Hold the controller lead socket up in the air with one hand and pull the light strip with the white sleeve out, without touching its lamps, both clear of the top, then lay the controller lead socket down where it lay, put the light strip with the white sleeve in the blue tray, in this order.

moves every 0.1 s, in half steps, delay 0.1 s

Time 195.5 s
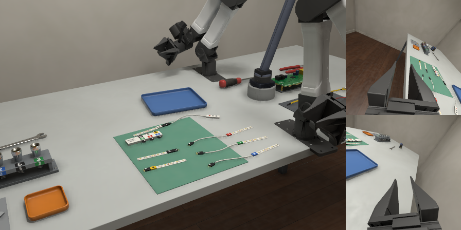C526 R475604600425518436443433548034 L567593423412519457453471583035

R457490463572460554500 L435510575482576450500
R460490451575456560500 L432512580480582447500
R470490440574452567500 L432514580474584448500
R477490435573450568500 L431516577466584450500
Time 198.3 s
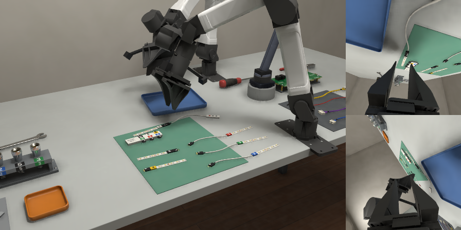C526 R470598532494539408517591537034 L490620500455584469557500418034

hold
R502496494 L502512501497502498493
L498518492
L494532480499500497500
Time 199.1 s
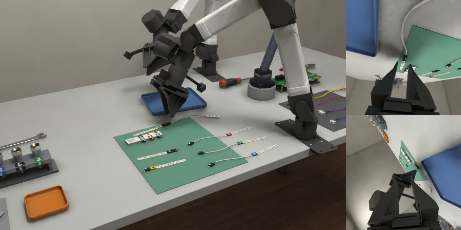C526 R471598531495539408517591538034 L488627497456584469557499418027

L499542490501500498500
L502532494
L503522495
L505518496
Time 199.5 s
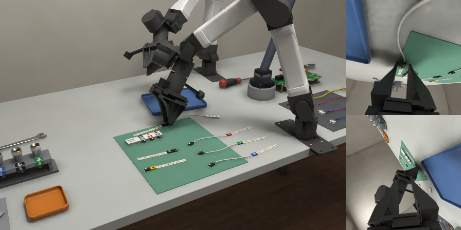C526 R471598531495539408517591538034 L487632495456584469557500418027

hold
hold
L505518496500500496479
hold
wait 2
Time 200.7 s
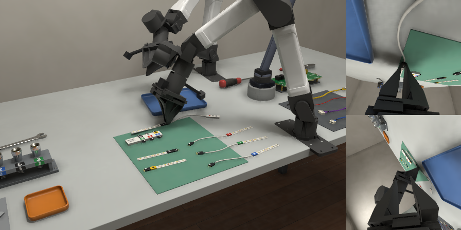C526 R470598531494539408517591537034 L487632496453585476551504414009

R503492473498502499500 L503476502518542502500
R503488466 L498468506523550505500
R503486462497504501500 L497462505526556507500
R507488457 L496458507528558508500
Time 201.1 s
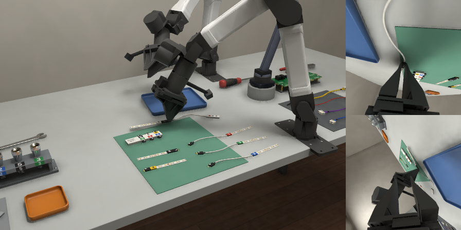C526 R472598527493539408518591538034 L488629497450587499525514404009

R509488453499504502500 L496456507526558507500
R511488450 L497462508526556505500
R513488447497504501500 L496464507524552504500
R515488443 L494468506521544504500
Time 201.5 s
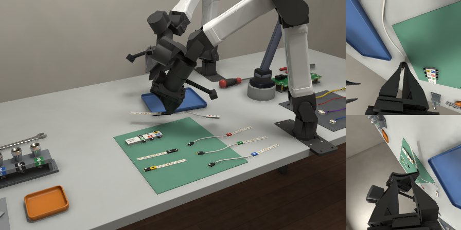C526 R474597519492540409519591538034 L488623499455583532489531405009

R516490446498504499500 L498478503519538503500
R513492454 L502486501516530501500
R510492462 L503492499512524500500
R505494470497502501500 L500492500507518500500
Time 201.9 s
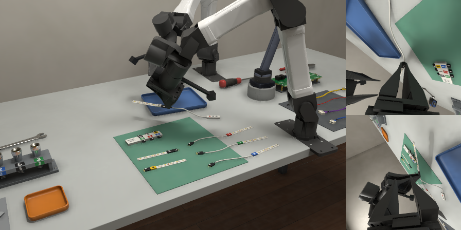C526 R477597511490540409520591537034 L488618499462577551468540414009

R501494477 L499494502506512499500
R499494483
hold
L498500496
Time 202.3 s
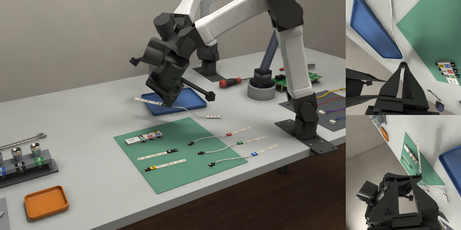C526 R477597508489540409520591537034 L489617500466576555462542418009

hold
R502496494497500501494 L497500498
R507512500501500503500
R516532505502498504500
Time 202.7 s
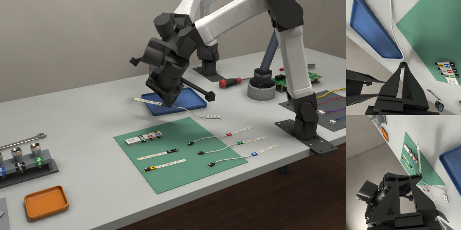C526 R477597508489539409520591537028 L489617500466576555462542418009

R525556509501496506500
R530570505499496509500
R528574494498496511500
R520566480498494511500
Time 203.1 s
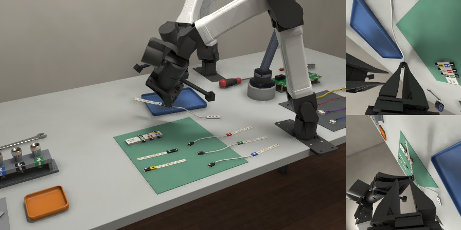C526 R481605509489538408515592536028 L489617500466576555462542418009

R511544464494494510500
R503524454494496510500
R501514458495496508500
R499508461
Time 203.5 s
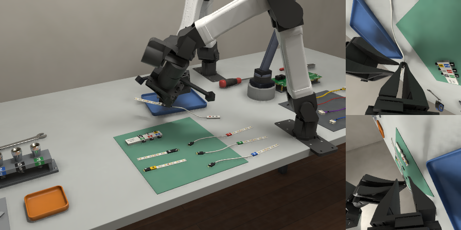C526 R483613503490534407509594533028 L489617500466576555462542418009

R498500470497498505500
R499496476
hold
R501496487498498503500
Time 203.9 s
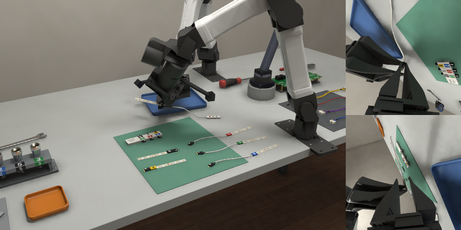C526 R483614499490533406508594533028 L489617500466576555462542418009

hold
hold
R506498502499500502490
R511500509498502499472
R512502510
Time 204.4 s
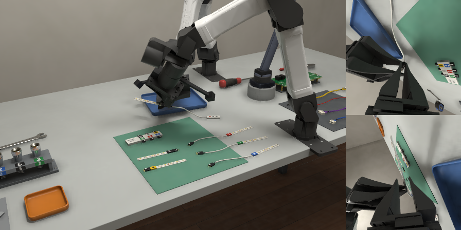C526 R483614499490533406508594533026 L489617500466576555462542418009

hold
hold
R503498507 L498502496
R481490511501508503500 L509506494498498492500
R456482517501516506500 L521510490495494482500
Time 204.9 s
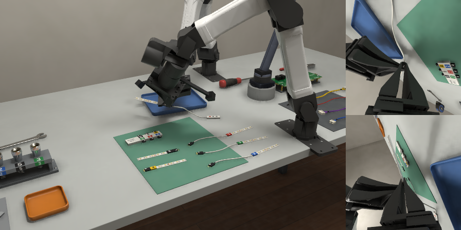C526 R483614500489532406508595532003 L489617500466576555462543418009

R443478523502520508500 L532512487494494477500
R428476530502526508500 L543518485492494471500
R417478537501532510500 L554522490493496467500
R404478543501538510500 L564526493492498461500
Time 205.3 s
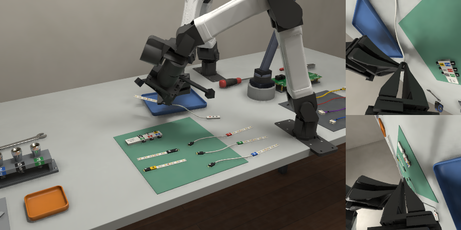C526 R482612500487533406507594532003 L489616500467577555464543417009

R392474549502540511500 L568530494492498457500
R382470555501542513500 L571530493491496454500
R416468539500530512500 L547520497494496465500
R451472521499518509500 L522504502496498481500
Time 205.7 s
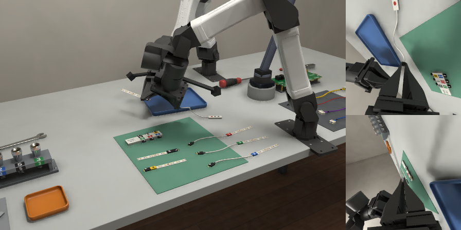C526 R466611508469534411510594532003 L497619499481583552473547416009

R471476512 L507498504498500489500
L502498504499500494500
hold
hold
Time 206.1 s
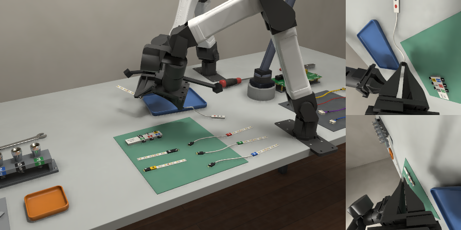C526 R463610510465534413510594533003 L498619500485584552476547415009

hold
R497486501499502502500 L500504500496496500500
R505494503502502497500 L498506499493490500500
R514502511505502492500 L491508499488482504500
R520504517508502488500 L487508499484474506500
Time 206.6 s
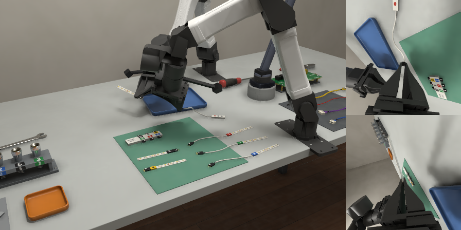C526 R464611510465536413512593534003 L498620499484586549479545413009

R529492518509502487500 L478506498479464510500
R537486517511502483500 L472508496474456514500
R544490521514502478500 L470512495471452515500
R548496526516502475500 L470516495471452515500
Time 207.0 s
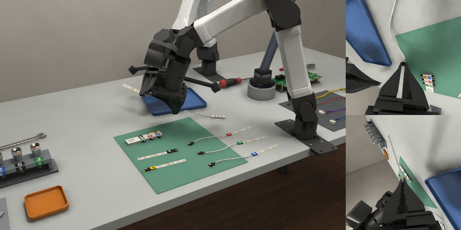C526 R468610513468544416520589540003 L493623498470590530499532405009

R548496529516504475500 L475524494471452512500
R546494528515504476500 L480528494472454510500
R547496523513502475500 L484524495475456510500
R547498519513500475500 L488524497476460511500
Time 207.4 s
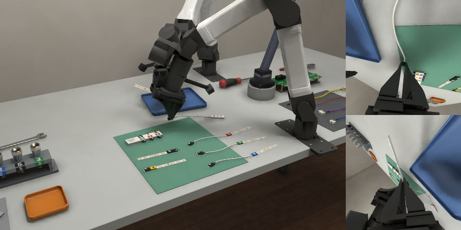C526 R478613520476560424536579550003 L489627497459591502527514405009

R547502519513500475500 L492528497478464508500
R546506518513502475500 L499530497481470504500
R541514517512502477500 L498524499483474504500
R536518514514502478500 L494514501487478506500
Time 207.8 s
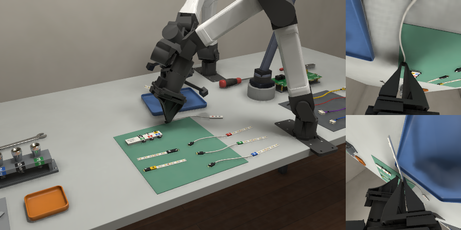C526 R486617524486571431548566558003 L487630496455587481547504412009

R530514510512500482500 L496510502490482505500
R523510505508500484500 L497508501491484503500
R519512503506500487500 L497506501493488503500
R517514504508500488500 L497504501494492501515
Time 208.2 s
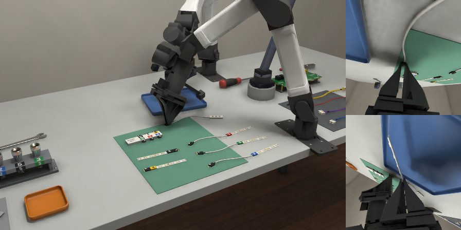C526 R490620527493577436555556562003 L487632496456585470556500417009

R513510501
R510506499503500495500
hold
R507502497502500497500
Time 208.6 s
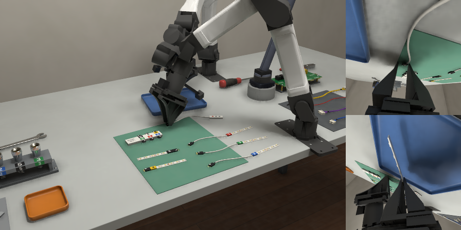C526 R492621528496579439557552563003 L487632495456584468558500419024

hold
hold
R503514499503500499500 L500490504499500502510
R501528503503498502500 L500472504
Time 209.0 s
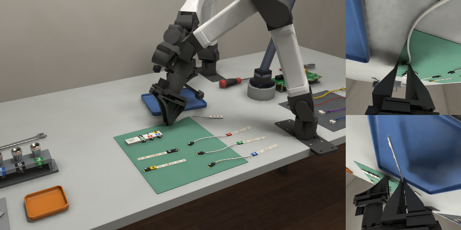C526 R492622528496579439558551563003 L487632495456584468558500419024

R500536504505500503500 L505450503
R501538506 L511430502
R502536504 L533422500500498504500
R504532505503498502500 L553426499499498502500
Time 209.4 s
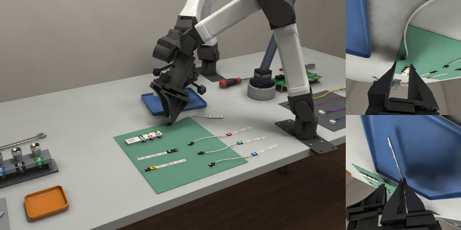C526 R492626528495580440557551564003 L489626495457584468558498418034

R504526505 L562438497
R502516504503498502513 L561456494
R500504500502500501500 L552472493498500499500
R505500503504500498500 L538480493
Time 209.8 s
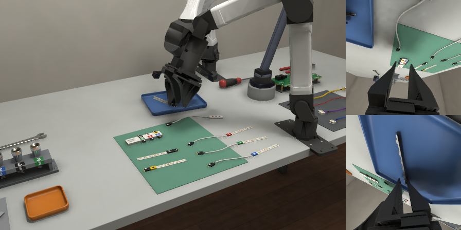C526 R491627527493579439556554563016 L499615495456584468558499419034

R505498503 L522488495
hold
hold
hold
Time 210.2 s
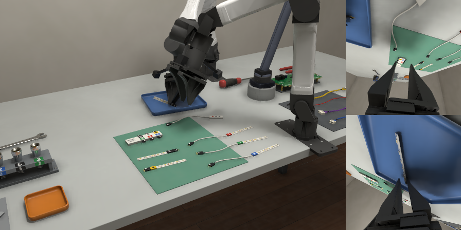C526 R491627528493579440556553564016 L502613495457584468558499418034

R505484503500500500500
R505468508
R501440520497500501500
R494414527496498502524
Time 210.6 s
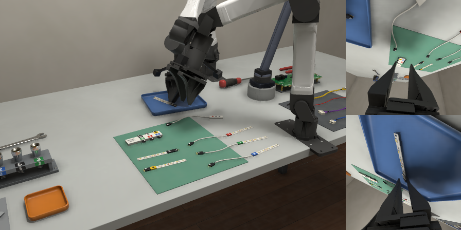C526 R492626529494580440556552564016 L502613495457584468558499418034

R478396538
R459394545
R458414540497500501500
R469440525
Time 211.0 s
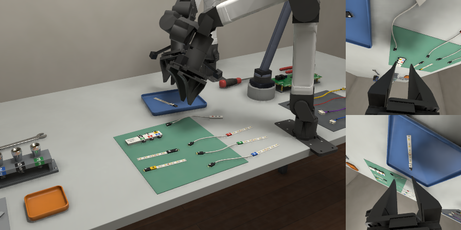C526 R487609537493579440556553564040 L502613495457584468558499418034

R484466511
hold
R496484500
hold
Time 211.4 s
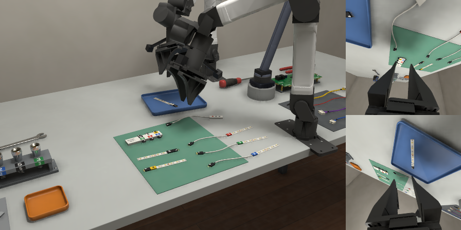C526 R485605539494580440556552564040 L502613495457584468558499418034

hold
hold
hold
hold
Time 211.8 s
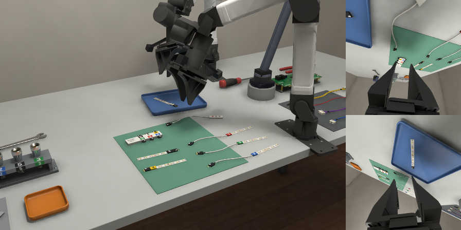C526 R485605539494580440556552564040 L502613495457584468558499418034

hold
hold
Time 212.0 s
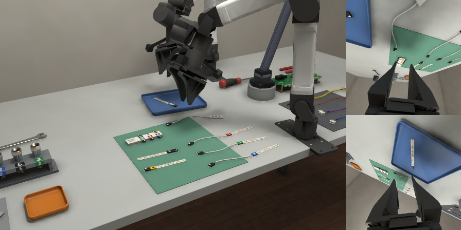C526 R485605539494580440556552564040 L502613495457584468558499418034

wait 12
L508496498
done
